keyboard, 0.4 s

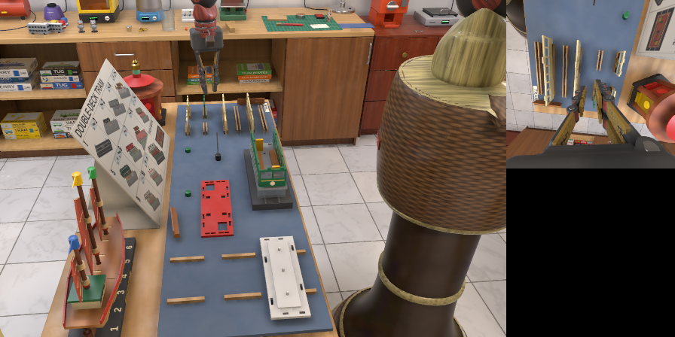R -132 575 1322, 2 100 -1, -96 1 -26, 18. Base. Camera 711, 1 56 83, 100 -1 0

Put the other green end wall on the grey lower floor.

> a19 f31 w44 e8
